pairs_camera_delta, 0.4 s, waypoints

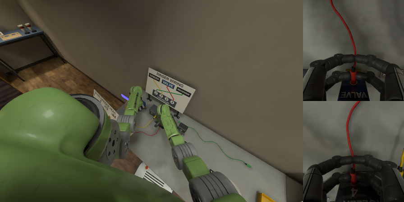R 86 213 898, 1 60 80, -77 -50 39, 0, tips 19 -6 129, 18 4 130, -18 10 130, -18 -12 129. L -124 77 990, -1 61 79, -77 -51 38, 0, tips 19 9 131, 18 -4 131, -18 -11 129, -18 11 129. Base. Camera 876, 0 -60 -80

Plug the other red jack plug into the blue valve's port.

R: position x=+2 y=-2 z=+1 rotation rx=-0.1 ry=-0.2 rz=+0.2 grip=+22 thumb thumb_x=+0 thumb_y=-15 thumb_z=+3 index index_x=+0 index_y=+17 index_z=+0 middle middle_x=+0 middle_y=+11 middle_z=+1 ring ring_x=+0 ring_y=-9 ring_z=+2 | L: position x=+2 y=-3 z=+0 rotation rx=-0.1 ry=-0.1 rz=+0.1 grip=+23 thumb thumb_x=+0 thumb_y=+13 thumb_z=+1 index index_x=+0 index_y=-17 index_z=+0 middle middle_x=+0 middle_y=-10 middle_z=+2 ring ring_x=+0 ring_y=+9 ring_z=+1 | base forward=+1 left=+0 turn_left=-0.1
